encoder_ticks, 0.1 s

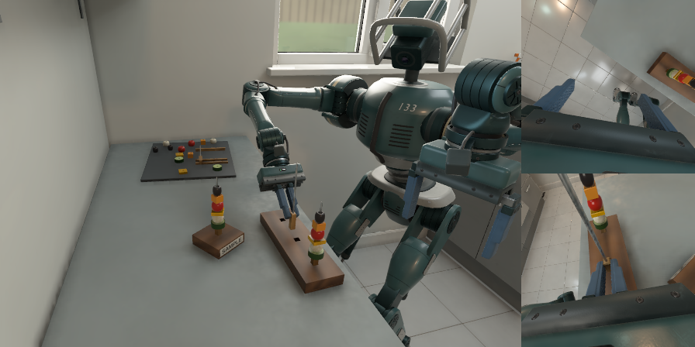R joints 95 32 -103 99 -77 29 -13, 508 40 81, 23 74 -64, 95 -30 0, 11. L joints 122 50 -106 70 -74 105 -161, 512 381 232, 0 0 -100, 0 -100 0, 110. Torso joints 274. Base. Camera 989 547 508, -55 -72 -42, -80 59 3
3129,2408,876,3170,1171,2380,1899,11,3433,2622,843,2846,1202,3244,216,110,274,0,0,2048

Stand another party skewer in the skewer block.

3133,2365,864,3139,1172,2366,1911,0,3433,2623,843,2847,1202,3243,216,110,275,0,0,2048
